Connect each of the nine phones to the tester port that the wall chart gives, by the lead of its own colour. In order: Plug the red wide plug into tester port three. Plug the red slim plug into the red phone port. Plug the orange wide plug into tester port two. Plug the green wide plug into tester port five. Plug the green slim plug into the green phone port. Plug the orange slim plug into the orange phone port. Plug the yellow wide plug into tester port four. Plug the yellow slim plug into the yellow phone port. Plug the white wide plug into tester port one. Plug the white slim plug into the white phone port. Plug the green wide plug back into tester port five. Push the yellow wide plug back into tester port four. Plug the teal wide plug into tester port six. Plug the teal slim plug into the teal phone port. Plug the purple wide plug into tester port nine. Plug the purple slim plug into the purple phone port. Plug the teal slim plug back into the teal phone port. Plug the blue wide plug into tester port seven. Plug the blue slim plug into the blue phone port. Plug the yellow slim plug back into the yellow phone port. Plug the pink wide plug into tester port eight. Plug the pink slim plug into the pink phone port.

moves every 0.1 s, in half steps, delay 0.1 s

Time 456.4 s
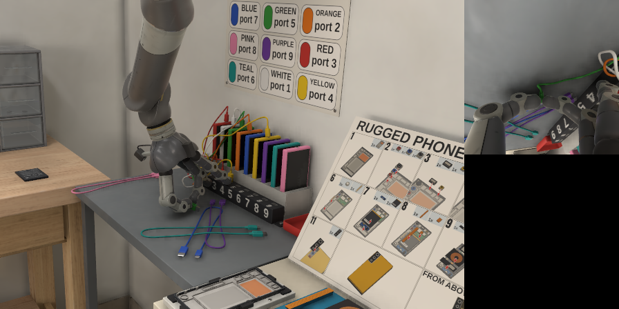C516 R483614532536593506549475583002t500486658i530607671m500511660r470609669e474486453

R491482495499518502500i500494503r500495503
R491492498499524502500i500494503r500494503
R491498498497530503500i500495503e495502522
R490498497497532503500
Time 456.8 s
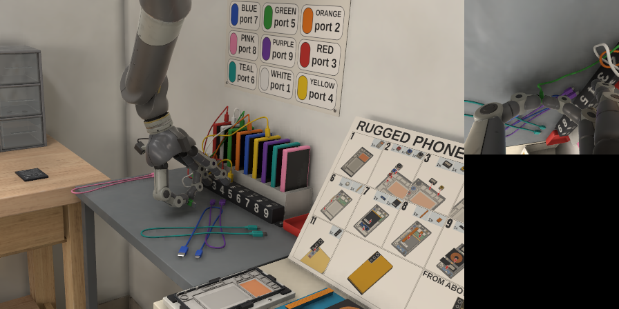C516 R481611531535594501561476576001t500486658i530600674m500511660r470601674e473482456

R488498495497534503500i500497501r500497501
R490498497497534503500
R490498497497534503500r500497501
R490498497497534503500i500499500
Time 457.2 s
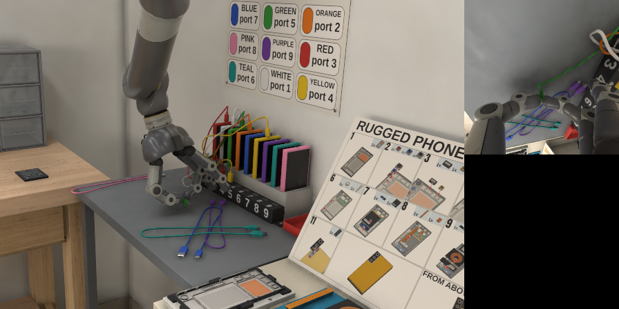C516 R479610530532594491579479558001t500486658i530596676m500511660r470596676e472482462

R491498495497534503500e495504515
R490500497497534503500
R490500497497534503500
R490500499499534504500
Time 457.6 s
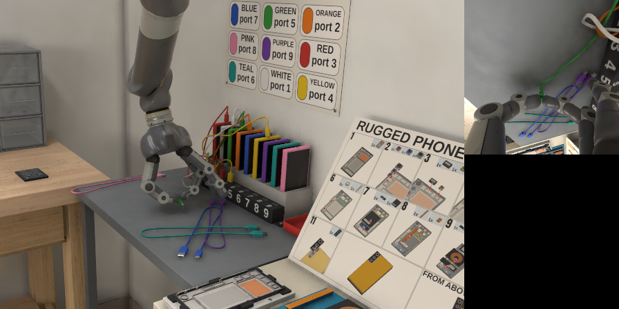C516 R476610528526595482592482535001t500486658i530595676m500511660r470595676e470482466

R490500499499532504500
R493500499497534503500
R492500501496534505500
R489500501496534505500
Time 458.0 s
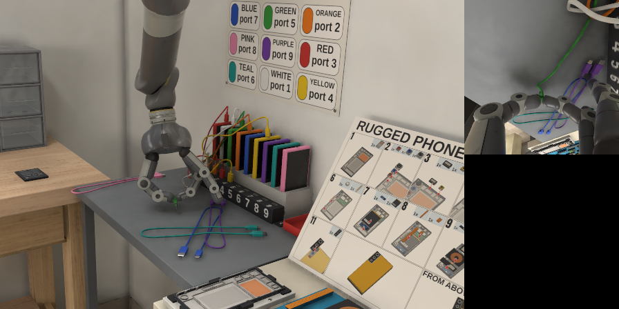C516 R474610528517595475598485509001t500486658i530595676m500511660r470595676e469482470

R490502499497534503500e498510509
R492502501497534503500
R492502501499534504500
R492502501497532503500
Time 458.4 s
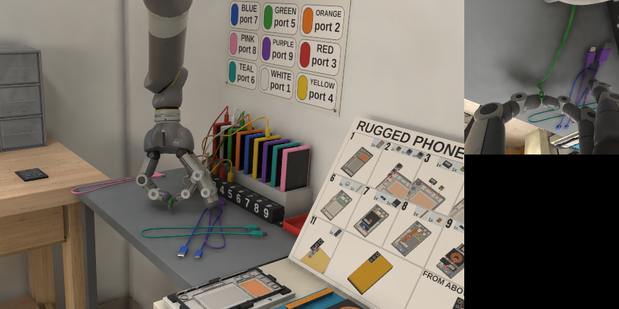C516 R472610528507595469598487483001t500486658i530595676m500511660r470595676e468483472

R493502499497530503500
R493504499500526503500
R493506499499518502500
R493508499499510502500
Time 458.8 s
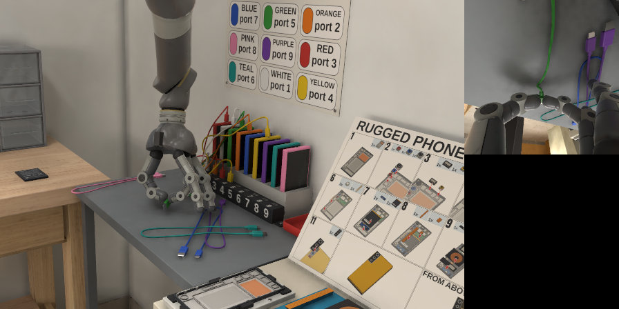C516 R470611528498595468591489461001t500486658i530595676m500511660r470595676e467484473

R492512501
R492514501
R494510500
hold
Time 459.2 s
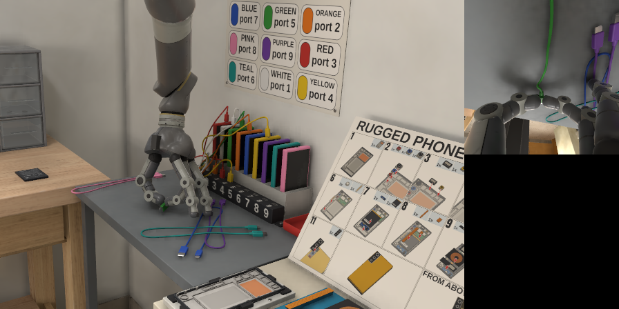C516 R468613528496594468590489457001t500486658i530597675m500511660r470595676e467486474

R498502499
hold
hold
Rt500502498i500505498m500495497r500508496
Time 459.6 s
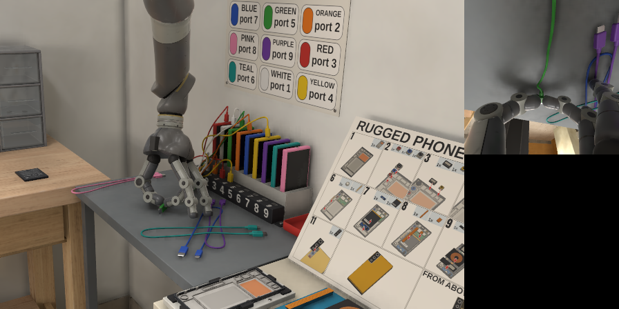C516 R468614528497594467590489457001t500486658i530598675m500511660r470595676e467486475

Rt500496499i500518490m500502499r500520489
Rt500493500i500519489m500507500r500520488
Rt500493501i500519486m500508501r500516489
Rr500514489
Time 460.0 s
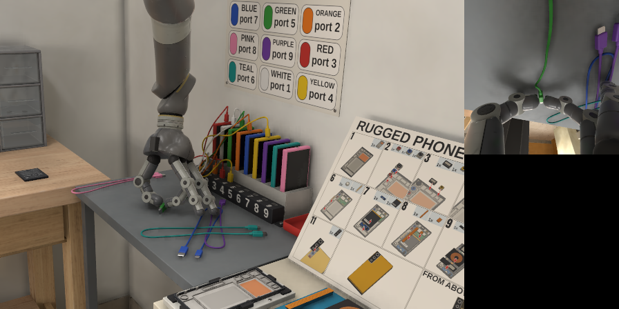C516 R467614528496594468590489457009t500482657i530615665m500515659r470613666e467486474

Ri500508493
Rt500499500m500501500
hold
hold
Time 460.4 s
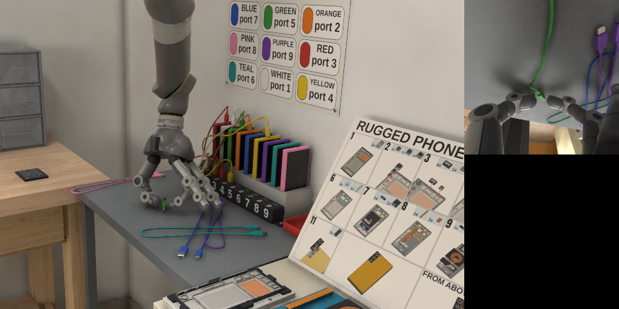C516 R467614528496595468590489457017t500479658i530625657m500519660r470625657e467486474

hold
R500490500
R500482500
R502480501496500502500
R502482501492502506500
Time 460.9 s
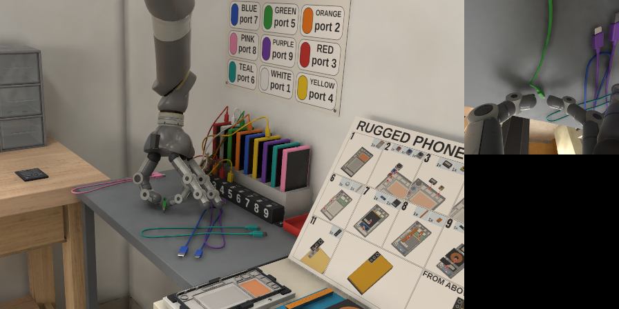C516 R468612528496595468590489457017t500479658i530625656m500519660r470625657e467484474

R502482504488502508500
R502484504488500508500
R500490503493500505500
hold
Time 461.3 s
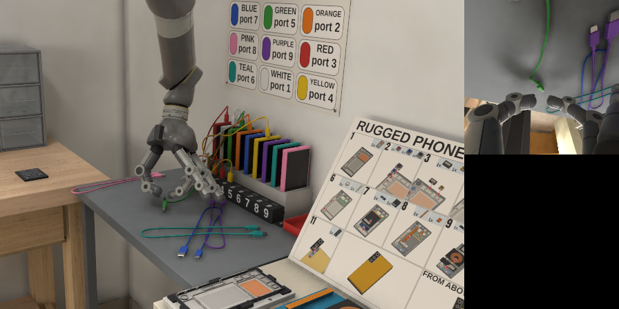C516 R468608529491592461590491457017t500479658i530625656m500519660r470625657e466485477

hold
hold
R502500501503492500500t500505500m500496500
R504502501505484497500m500495500
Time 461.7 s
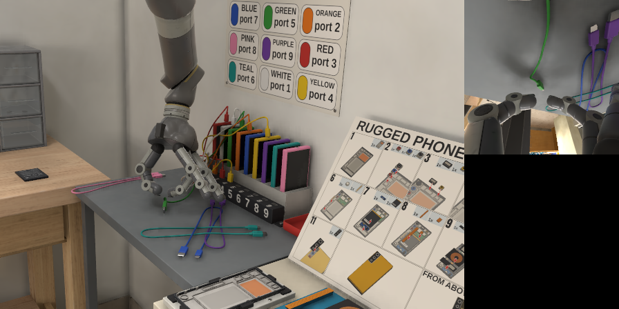C516 R468607529490591460590491457017t500479658i530625656m500519660r470625657e465485478

R504504501510478495500t500505500m500495500
R506506502514474493500t500499500m500499500e511490475
R506506502514472493500t500501499i500497502m500497498r500498502
R504504501514472493500t500502500i500499500m500498500r500500501
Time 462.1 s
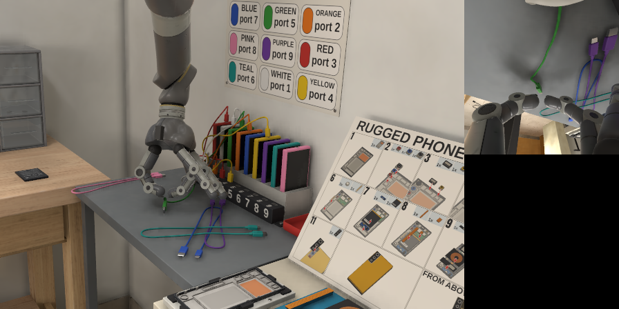C516 R469608529499594466595490471008t500483658i530625656m500515660r470625657e467484474

R504504501512476495500t500501499i500500501m500498499
R502504501510480495500t500503498i500497503m500495498r500497502
R502504501505488497500t500501500i500501500m500499500r500500499
R502506501504494498500t500502499i500498502m500497499r500500499
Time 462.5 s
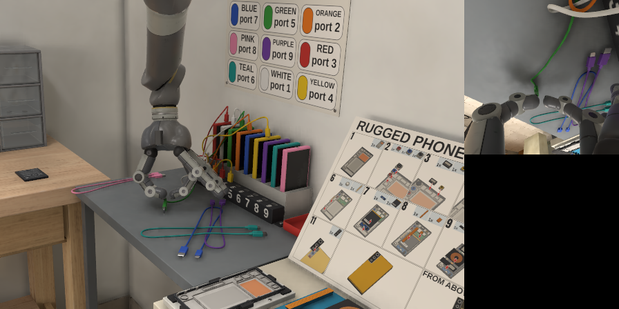C516 R470610530509596475599488489004t500484657i530623658m500512659r470622659e468482470

R503508500t500499501i500502498m500501501r500505495
R500510500t500500501m500502501
R500510500
R500510500m500501501
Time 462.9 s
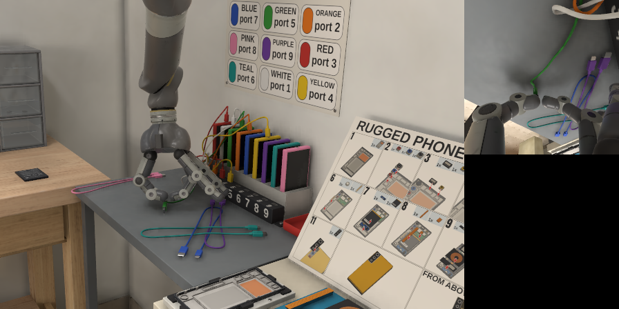C516 R471611530510597477599488492002t500485657i530623658m500511659r470618662e469482470

R500506500
hold
Rt500500501
hold
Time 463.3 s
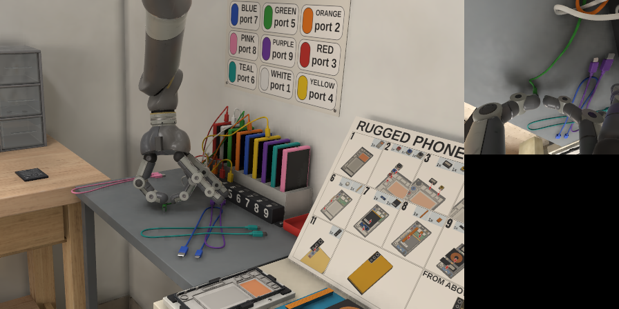C516 R470612530510597477599488492003t500486657i530624657m500512660r470619662e469483470

hold
R496502499
R491502498
R490502499
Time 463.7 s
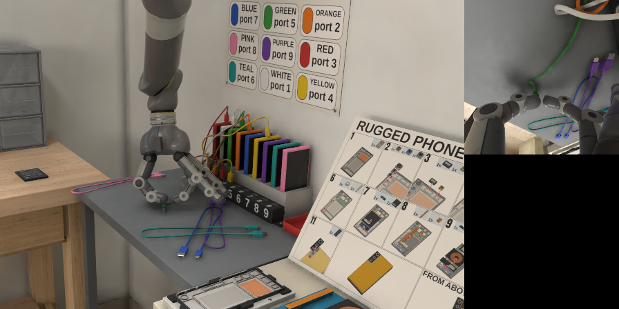C516 R470612530510597477599488492002t500486657i530624657m500512660r470619662e469483470

R490502499
R490502499t500498502
R490504499
R492506501
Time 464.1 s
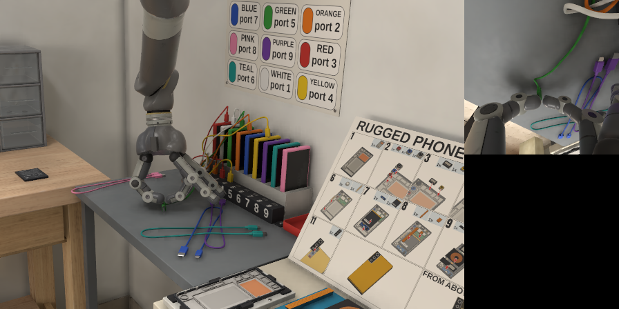C516 R468613530510597477599487492002t500487657i530624657m500512660r470619662e468483471

R492506501e503510497
R492508501t500497502e503510497
R494508500e499504504
R497506500t500497502
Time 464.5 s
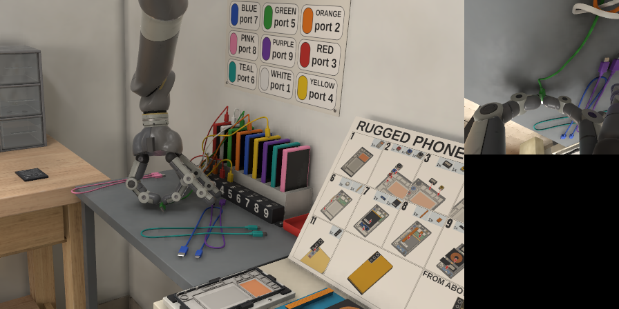C516 R466613530510597477599487492003t500486658i530624657m500512660r470619662e468484471

Rt500499500
Rt500501499
hold
hold
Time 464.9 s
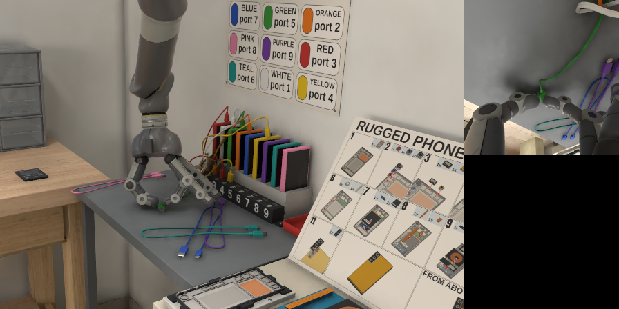C516 R466614530510597477599487492005t500484659i530624657m500512660r470619662e468484471

hold
Rt500502499
hold
hold
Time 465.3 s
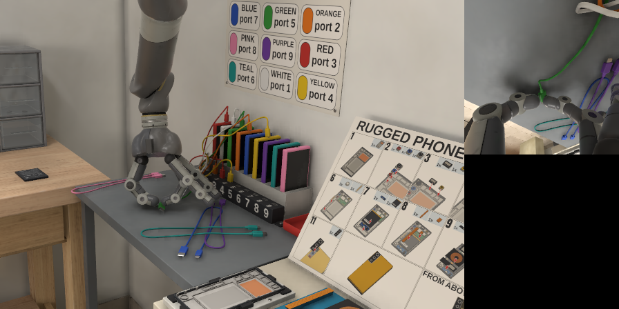C516 R466614530510597477599487492004t500485658i530624657m500512660r470619662e468484471

Rt500501500
Rt500499500
Rt500499500
hold
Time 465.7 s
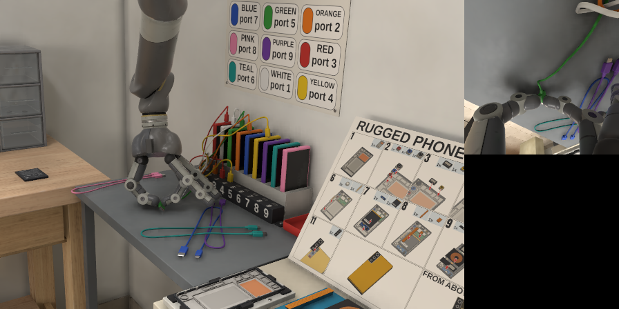C516 R466614530510597477599487492003t500486658i530624657m500512660r470619662e468484471

R497500500
hold
R496502502
R494504500
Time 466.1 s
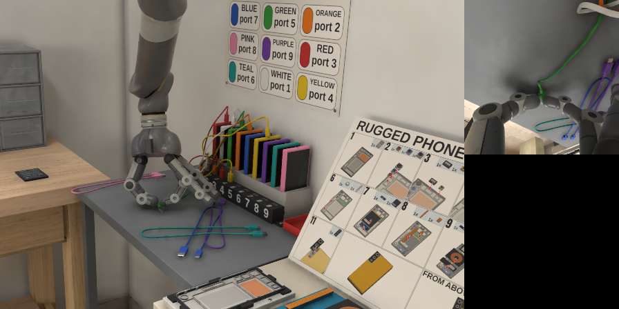C516 R465614530510597477599487492004t500485658i530624657m500512660r470619662e468484471

R494504500
hold
R497502500t500501500
hold
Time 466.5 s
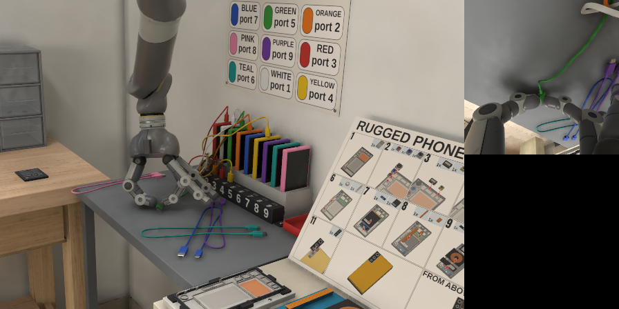C516 R464615531510597477599487492004t500485658i530624657m500513660r470619662e468484472

hold
R500492500t500498500m500503501
R503484500t500496500m500504501
R509480502m500504500
